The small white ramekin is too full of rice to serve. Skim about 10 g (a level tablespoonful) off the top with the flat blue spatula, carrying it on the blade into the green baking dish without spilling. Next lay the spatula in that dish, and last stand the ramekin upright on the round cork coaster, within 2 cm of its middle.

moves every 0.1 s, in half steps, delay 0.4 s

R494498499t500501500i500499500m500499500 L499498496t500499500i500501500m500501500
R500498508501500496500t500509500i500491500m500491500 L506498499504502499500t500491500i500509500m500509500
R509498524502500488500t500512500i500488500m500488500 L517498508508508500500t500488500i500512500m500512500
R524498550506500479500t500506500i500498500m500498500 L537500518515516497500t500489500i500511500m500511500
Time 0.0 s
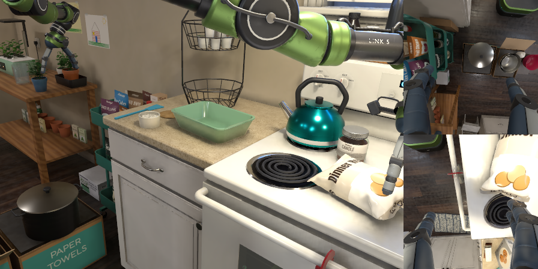C523 R600586397500600500567500574126t500425646i512574647m488574647e527515400 L348586626500600500433500426126t500575645i512426647m488426647e358514553

R539498577511500467500t500508502i500494501m500494501 L557500532523524497500t500489500i500511500m500511500
R549496600513500458500t500502500i500497500m500497500 L574498536527532495500t500489500i500511500m500511500
R552494615516500454500t500509501i500492501m500492501 L588496530529536496500t500489500i500511500m500511500
R546490624518500453500t500520501i500485502m500485502 L594490519529540496500t500489500i500511500m500511500
R537484628520500453500t500498499i500501499m500501499 L597484506527540495500t500489500i500511500m500511500
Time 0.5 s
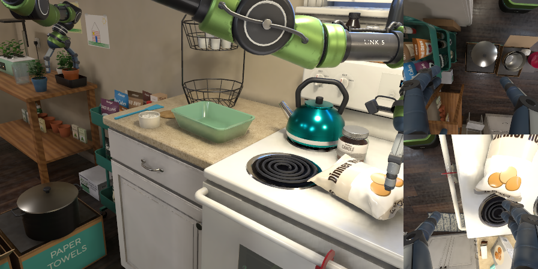C523 R604586404509600502567492574112t500436646i512565647m488565647e525518403 L353586629501600507428506431104t500561646i512440647m488440647e361520551

R524480632524500454500t500503500i500496500m500496500 L598480491525542497500t500489500i500511500m500511500
R514476633526502454500t500488498i500507498m500507498 L600476482523544499500t500489500i500511500m500511500
R501472635529502457500 L602476472522546500500t500489500i500512500m500512500
R490466637530502461500 L601474464520546502500t500488500i500512500m500512500
R479462634532500464500 L601474457516546503500t500488500i500512500m500512500
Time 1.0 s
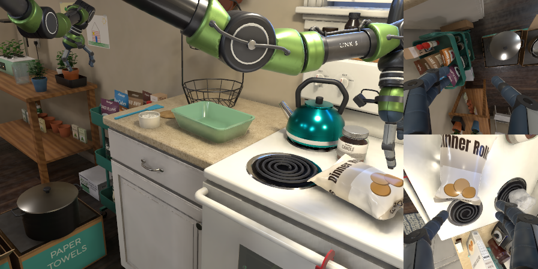C523 R615584429541590514560463571094t500445647i512556648m488556648e518529412 L372584634509596525413519456070t500544646i512457647m488457647e369535542

R471458633533500466500 L599474453511548504500t500498499i500502499m500502499
R459458628535500468500i500501500m500501500 L598476449509548506500t500490497i500508498m500508498
R450454625537500471500 L597480446507548507500t500495500i500505500m500505500
R439454620538500473500 L595484446502548511500i500504500m500504500
R431452617539500477500 L594488448500548512500t500499500
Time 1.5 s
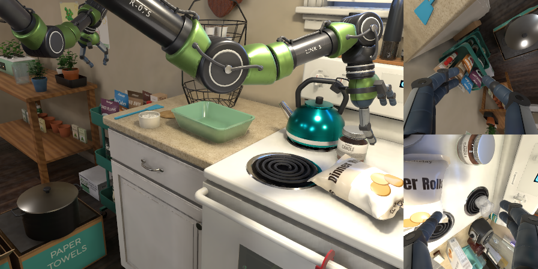C523 R614577458564571530546434560105t500438646i512560647m488560647e507541419 L393579627517593533403522489038t500528646i512473647m488473647e377547530

R424452611541500480500 L592492451495548515500t500488496i500510498m500510498
R417452606542498484500 L589498453493546515500t500499500i500500501m500500501
R410452600542498486500 L588502457491544516500t500494499i500504499m500504499
R405452597543498490500 L586504458488544518500t500506502i500497501m500497501
R400454592542498492500 L584504460487542522500
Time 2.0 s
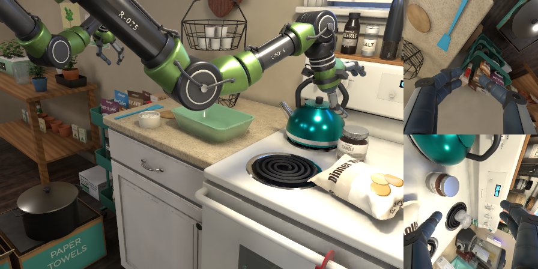C523 R603567483575548545532414539106t500438646i512561647m488561647e495551423 L413576616520594528404514523025t500520644i512479646m488479646e384551523

R392456588544496497500 L579506461485542523500
R387458581543496499500 L575508462483540523500
R384460578544494503500 L570508465481538523500
R381464572544494507500 L559510469481532521500
R378468569543492511500 L548506477484524517500
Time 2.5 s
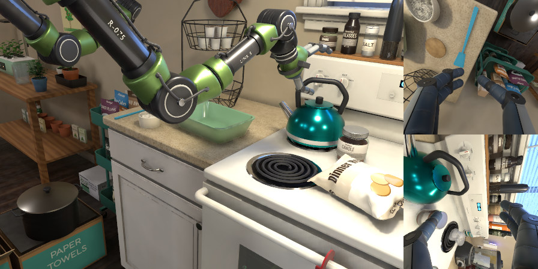C523 R584557504578528557525404512106t500438646i512561647m488561647e482559425 L431577608513598514414504551026t500522645i512479647m488479647e394548521

R373472564542492515500 L529504486489516512500
R369474561542492517500
R366480556541492521500
R364486554540490525500 L499498496
R363492550537490530500
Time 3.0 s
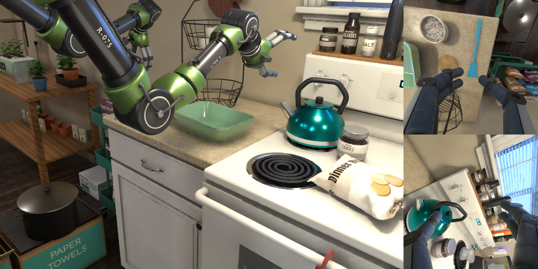C523 R559550520574513566530406484106t500438646i512561647m488561647e470565423 L442579602501600501426500568027t500523645i512479647m488479647e403541523

R364498546534490533500
R364506544532488535500
R365512540529488539500
R366518538526488540500
R366524534524488544500
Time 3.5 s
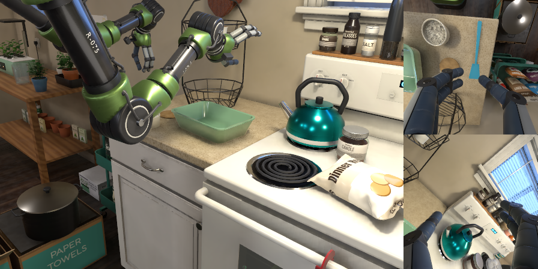C523 R532547532569507572548421462106t500438646i512561647m488561647e459569420 L443579602500600500428500569027t500523645i512479647m488479647e403541523

R367530532519488545500
R370536528515488546500
R370542526511488547500
R373550523508488549500
R373558521504488548500
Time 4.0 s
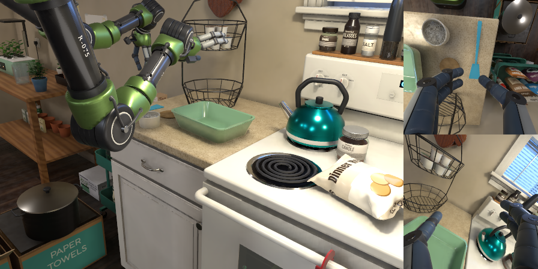C523 R504551540561512578570446454106t500438646i512561647m488561647e451572416 L443580602500600500427500569027t500523645i512479647m488479647e403541523

R378564520500490549500
R382572517497490546500
R387576516495492546500
R401572512494492540500
R421558508494494531500
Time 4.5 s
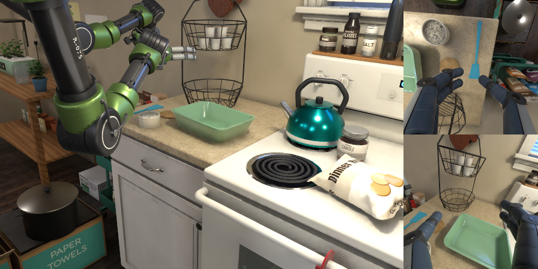C523 R480561545550524583586473457106t500438646i512561647m488561647e446573413 L443580602500600500427500569027t500523645i512479647m488479647e403541523

R448538504494496521500
R473520501
hold
hold
hold
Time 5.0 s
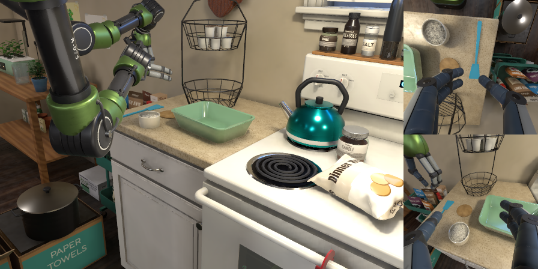C523 R459576549536541584592498461106t500438646i512561647m488561647e443573412 L443580602500600500427500569027t500523645i512479647m488479647e403541523

hold
hold
R499496496
R499496494 L499496496
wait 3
L501500496
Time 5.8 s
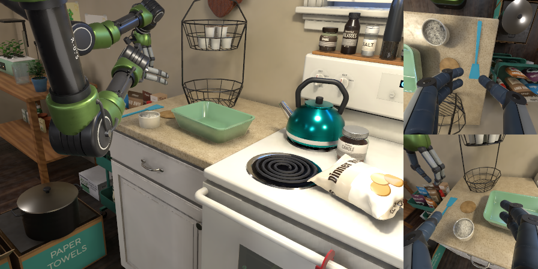C523 R457577549535542584592500462106t500438646i512561647m488561647e442573412 L443580602500600500427500569027t500523645i512479647m488479647e403541523

R500506498e502508502 L501506496e502506500
R500520498e502520502 L501520496e502518500
R500536498e502536502 L499536496e502534502
R498552498e502548500 L498550498e502546500
R498564498e500554500 L498564498e500554500
R498564498e500556500 L498562498e502554500
